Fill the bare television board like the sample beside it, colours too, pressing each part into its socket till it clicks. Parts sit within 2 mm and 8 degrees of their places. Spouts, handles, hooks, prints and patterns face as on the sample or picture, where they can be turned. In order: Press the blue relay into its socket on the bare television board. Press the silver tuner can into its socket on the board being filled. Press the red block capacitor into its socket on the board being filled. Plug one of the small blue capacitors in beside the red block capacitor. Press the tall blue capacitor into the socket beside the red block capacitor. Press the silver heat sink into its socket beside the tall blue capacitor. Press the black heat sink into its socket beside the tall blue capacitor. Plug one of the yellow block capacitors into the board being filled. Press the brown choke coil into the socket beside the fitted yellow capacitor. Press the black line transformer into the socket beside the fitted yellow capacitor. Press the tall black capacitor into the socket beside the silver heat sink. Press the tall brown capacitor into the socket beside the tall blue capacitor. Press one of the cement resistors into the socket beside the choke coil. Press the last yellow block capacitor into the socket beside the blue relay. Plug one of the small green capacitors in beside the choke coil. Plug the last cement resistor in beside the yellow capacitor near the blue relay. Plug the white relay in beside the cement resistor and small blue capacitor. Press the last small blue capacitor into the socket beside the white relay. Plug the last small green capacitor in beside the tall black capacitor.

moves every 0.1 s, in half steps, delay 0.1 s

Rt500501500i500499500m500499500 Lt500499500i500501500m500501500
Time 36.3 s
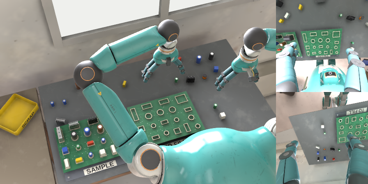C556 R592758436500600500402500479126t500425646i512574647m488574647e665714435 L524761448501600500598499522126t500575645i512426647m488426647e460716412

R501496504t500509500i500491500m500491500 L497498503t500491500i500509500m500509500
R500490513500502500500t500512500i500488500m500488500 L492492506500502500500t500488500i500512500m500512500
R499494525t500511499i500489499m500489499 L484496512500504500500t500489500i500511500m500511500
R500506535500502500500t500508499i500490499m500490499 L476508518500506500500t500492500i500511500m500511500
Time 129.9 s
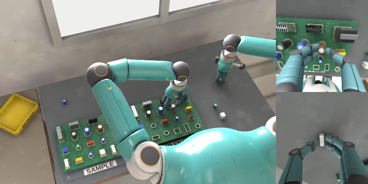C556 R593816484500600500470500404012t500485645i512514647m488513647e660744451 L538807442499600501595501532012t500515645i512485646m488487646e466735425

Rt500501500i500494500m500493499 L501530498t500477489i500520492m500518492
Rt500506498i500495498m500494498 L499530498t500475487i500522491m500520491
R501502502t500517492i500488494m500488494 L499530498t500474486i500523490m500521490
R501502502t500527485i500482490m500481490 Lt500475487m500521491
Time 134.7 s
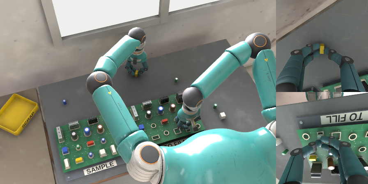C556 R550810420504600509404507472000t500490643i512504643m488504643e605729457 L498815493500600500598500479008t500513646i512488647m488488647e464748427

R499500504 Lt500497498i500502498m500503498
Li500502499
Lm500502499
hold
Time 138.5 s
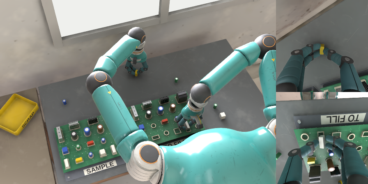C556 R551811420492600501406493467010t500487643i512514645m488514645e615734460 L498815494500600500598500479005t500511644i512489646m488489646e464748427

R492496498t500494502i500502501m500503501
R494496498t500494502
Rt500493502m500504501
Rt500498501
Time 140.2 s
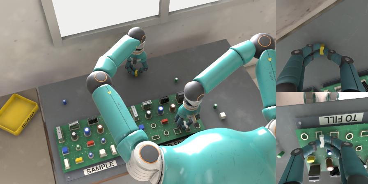C556 R550809420499600499405499470006t500489645i512512646m488512646e612732459 L498815494500600500598500479005t500511644i512489646m488489646e464749427

R511496497500496506500m500478489
R507498498501496504500
R504500499499498502500
hold
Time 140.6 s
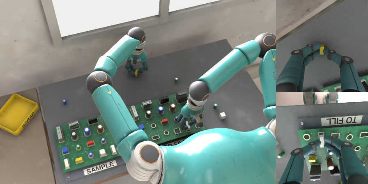C556 R551808419496600499406495467006t500489645i512512646m488512646e615732459 L498815494500600500598500479005t500511644i512489646m488489646e464749427

hold
hold
R500502500501500502500
R502506499504500507500
R502510499504502507500
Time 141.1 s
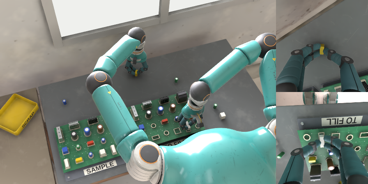C556 R551809419493600500406494467006t500489645i512512646m488512646e616732459 L498815494500600500598500480005t500511644i512489646m488489646e464749427

R502510499503502505500
R500512500
R500514500
R500516500 Lt500477488i500522489m500521490
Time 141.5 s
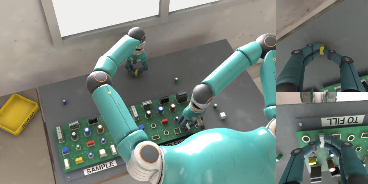C556 R552811419491600501406492468006t500489645i512512646m488512646e617734460 L498815494500600500598500480005t500511644i512489646m488489646e464749427

R500520500
R502528501
R502530501
R502530501
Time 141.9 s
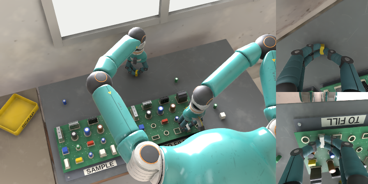C556 R552812419490599502406491468005t500489644i512512646m488512646e617735460 L498815494500600500598500479005t500511644i512489646m488489646e464748427

hold
R499500502500500500500
hold
hold
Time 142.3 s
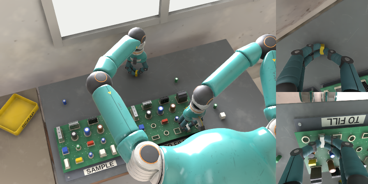C556 R552812419490599501406491468006t500489644i512512646m488512646e617735460 L498816494500600500598500480005t500511644i512489646m488489646e464749427

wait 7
R498500501t500518491i500485493m500485493
R498498501t500506498i500495499m500495499
Rt500499500i500501500m500501500
R499498502t500498500i500502500m500502500 L500498500
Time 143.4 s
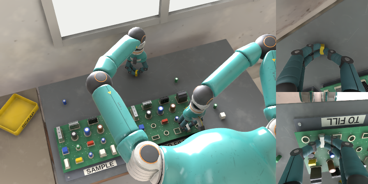C556 R552811419490600501406491468008t500487644i512513647m488513647e617734460 L498815494500600500598500480005t500511644i512489646m488489646e464749427

R499498502t500497499i500503499m500503499 L501484496
R499494502t500496500i500505500m500505500 L503468490500502500500
R500480500t500494500i500505500m500505500 L511456470500512500500
R499466504t500495501i500504500 L519454445499524502500
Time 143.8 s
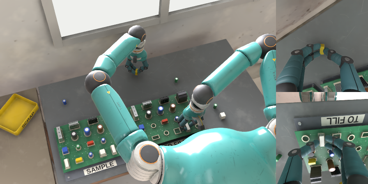C556 R551810420490599501406491468018t500483644i512517646m488518646e617733460 L499810491500600500597500476005t500511644i512489646m488489646e462745425

R496458528501500498500m500502500 L525458424499532502500
R493456557499500498500 L530462413500536500500
R495462578499500496500m500501500 L531470409499536502500
R498468591499500496500e530494497 L532472407499536502500e471472466
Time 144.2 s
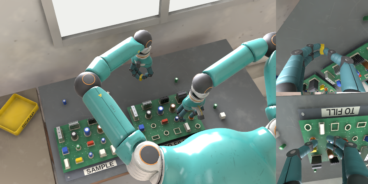C556 R550801430492600501406493468023t500480645i512519646m488519646e623730459 L505801473499600501588502452005t500511644i512489646m488489646e454739418

R501474594499500496500t500503499i500498499m500497499e526498497 L533476405500536500500
R508474592499500496500t500499500i500501500m500501500e524498497 L533478403498536499500
R522474586499500496500t500502500i500498500m500498500 L533482405499536502500
R540472575501500496500t500505499i500496499m500496499 L533486405499536502500
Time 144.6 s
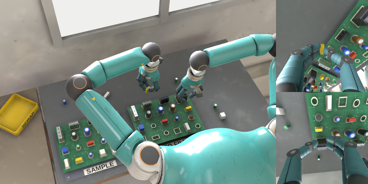C556 R552795450495600500405495468021t500481645i512519646m488519646e629730458 L512796453498600503572503430005t500511644i512489646m488489646e449735412

R560476529501498496500t500509497i500493498m500493498 L535490404499536502500
R573480478502498494500t500497501i500501501m500501501 L534498408500536500500e497486491
R570484448500500494500 L526510426500536500500
R559488436t500494502 L516520448499536502500
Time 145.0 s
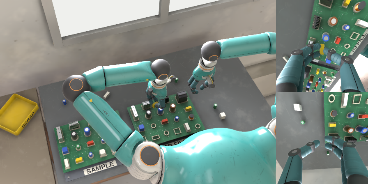C556 R566790449498600500406498467018t500482645i512517646m488517646e642728455 L519796434498600505550505414005t500511644i512489646m488489646e448732410

R541494446499500496500e532486484 L508524473498532499500
R526498462i500501500m500501500e516484488 L505520491498526499500
R512500481 L500512500500514500500
L499506502500506500500
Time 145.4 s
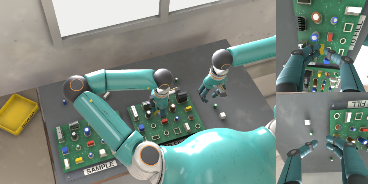C556 R573789441500600500406500467021t500480645i512519647m488519647e647725452 L520800430498600505533505406005t500511644i512489646m488489646e448734411

hold
hold
hold
B496501500
B484504500
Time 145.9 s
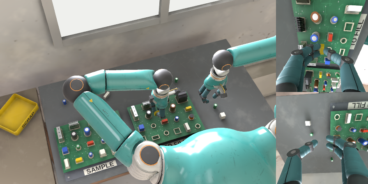C556 R573789440500600500406500467022t500480645i512519647m488519647e647725451 L520800430499600504533505406005t500511644i512489646m488489646e448734410

B468509500
B458512500
B456512501
B465510501
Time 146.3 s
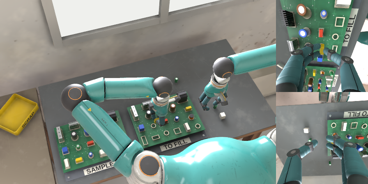C556 R572789426500600500406500467022t500480645i512519647m488519647e646725435 L519800416499600505533505406005t500511644i512489646m488489646e447734394

R500502506 B481506500
hold
hold
hold
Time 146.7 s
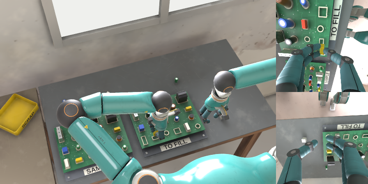C556 R571789418500600500406500467022t500480645i512519647m488519647e645725430 L518800408499600505533505406005t500511644i512489646m488489646e447734389

hold
hold
hold
hold
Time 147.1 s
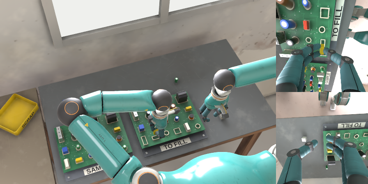C556 R571789419500600500406500467022t500480645i512519647m488519647e645725430 L519800409499600505533505406005t500511644i512489646m488489646e447734389

L500508500
L501514498
L501520498
L502522499
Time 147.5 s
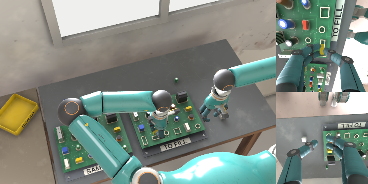C556 R571789419500600500406500467022t500480645i512519647m488519647e645725430 L519802409499600504533505406005t500511644i512489646m488489646e447736389

L501520498
L500514500
L499508502
L500504500
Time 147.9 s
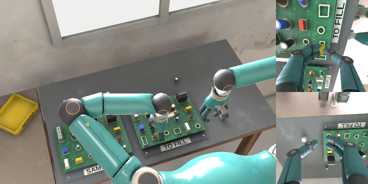C556 R571789419500600500406500467022t500480645i512519647m488519647e645725430 L519806408499600504533505406005t500511644i512489646m488489646e447738390

L500502500
hold
hold
L500502500
L500506500
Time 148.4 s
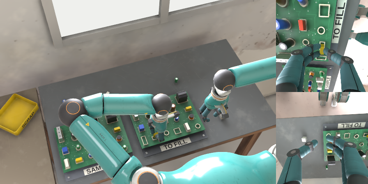C556 R571789419500600500406500467022t500480645i512519647m488519647e645725430 L519806408499600504533505406005t500511644i512489646m488489646e447738390

L500512500
L500514500
L498514499
L500516500
